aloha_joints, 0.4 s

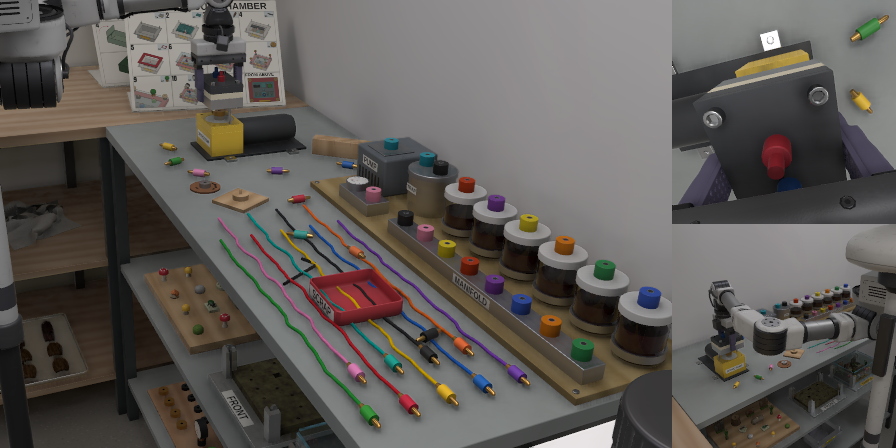R joints -74 94 83 95 86 96 77, 720 232 131, 0 0 -100, -99 15 0, 74. Torso joints 654. Base. Camera -174 -1436 680, 54 73 -41, 82 -58 5
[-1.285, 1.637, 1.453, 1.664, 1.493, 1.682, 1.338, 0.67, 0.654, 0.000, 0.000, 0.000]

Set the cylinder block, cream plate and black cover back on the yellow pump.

[-1.288, 1.615, 1.478, 1.673, 1.517, 1.659, 1.335, 0.58, 0.655, 0.000, 0.000, 0.000]
